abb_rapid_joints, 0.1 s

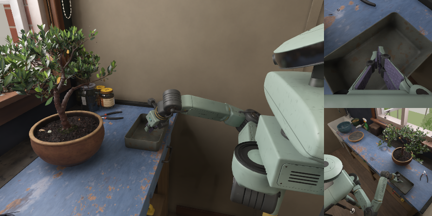R joints 101 90 -66 128 -112 92 62, 619 -326 42, 49 -42 -76, -64 -77 1, 0. Torso joints 555. Camera 381 489 535, 19 -89 -42, -98 -22 1
MoveAbsJ [101.5,89.6,-66.2,128.3,-112.3,91.6,61.9], vmax, fine, tool0;
g_MoveTo 0.0;
Set_torso [555.4];

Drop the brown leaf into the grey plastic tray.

MoveAbsJ [101.5,89.5,-66.5,128.4,-112.6,91.5,61.9], vmax, fine, tool0;
g_MoveTo 17.9;
